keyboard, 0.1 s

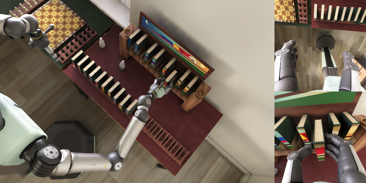R 253 1246 460, 63 40 66, 73 -2 -69, 19, tips 0 -20 144, 23 17 146, 0 17 146, -23 17 146. L -414 1044 550, 0 100 0, 74 0 -67, 126, tips 0 76 145, 23 -74 147, 0 -74 147, -23 -74 147. Base. Camera 1552, 6 95 30, 100 -6 0

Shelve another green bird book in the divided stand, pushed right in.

R> d10 f1 w11 x15
